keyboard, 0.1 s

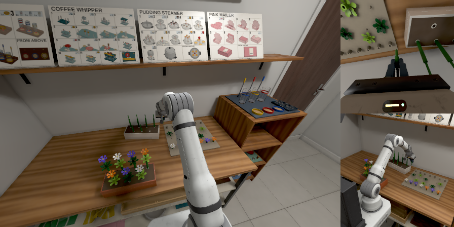R -64 596 794, -3 87 50, -100 1 -7, 10. Base. Camera 765, 0 56 83, 100 0 0

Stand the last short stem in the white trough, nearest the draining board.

> a22 f1 s9 e1 x10
